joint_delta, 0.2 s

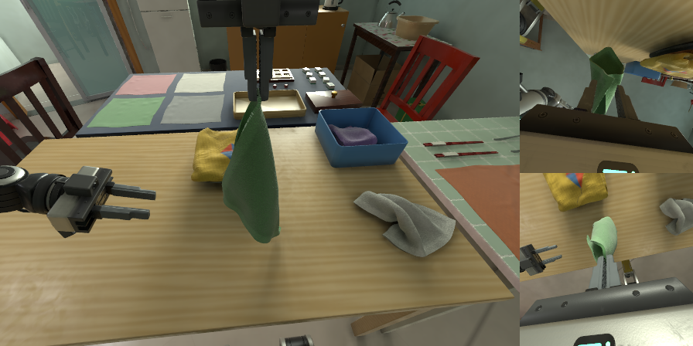R joints 128 19 -97 93 -56 94 74, 385 -33 1117, 4 0 -100, -2 -100 0, 4. L joints 65 75 -87 104 158 -57 -101, 375 185 908, -2 -95 -31, 100 -2 -1, 34. Torso joints 359. Base. Head -6 46. Camera 120 -8 1234, 69 -7 -72, -10 -99 0

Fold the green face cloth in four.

R500500500500500500501496 B500500500
